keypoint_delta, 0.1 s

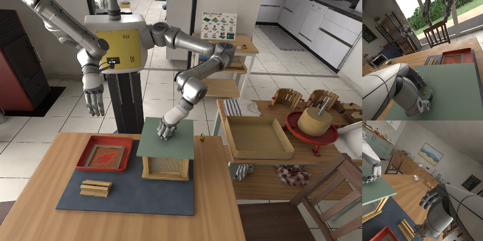R -304 532 651, 9 95 -31, 25 -32 -91, 49, tips 13 18 134, 25 83 136, 7 83 136, -12 84 132. L -22 634 632, -8 100 3, 75 4 66, 33, tips 15 -26 134, 25 -75 135, 7 -75 135, -11 -71 131. Base. Camera 859, 4 66 75, 100 -6 0

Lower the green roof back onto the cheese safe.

R500500500501499496499502504t500500500i500499500m500499500r500500500 L500502500503500503496500497t500501500i500499500m500499500r500499500
